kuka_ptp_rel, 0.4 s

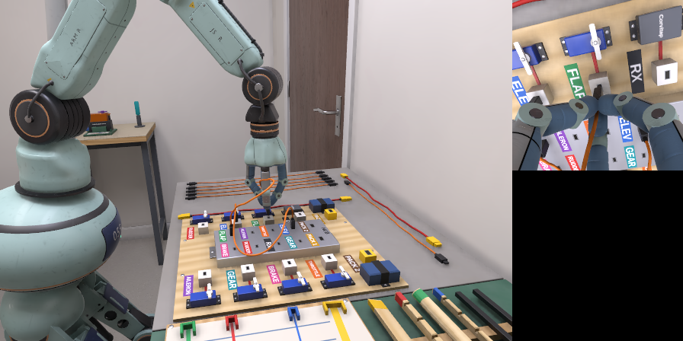R joints 19 25 108 4 39 21, 431 -149 66, 0 0 -100, 73 -68 0, 1, tips 0 -8 145, 8 4 145, -8 5 147. Torso joints 270. Base. Camera 302 -831 367, 15 94 -31, 98 -17 -4

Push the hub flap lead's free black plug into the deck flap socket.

PTP_REL {A1 0.31, A2 0.60, A3 0.12, A4 0.13, A5 -0.70, A6 -0.44}
GRIP(0.0)
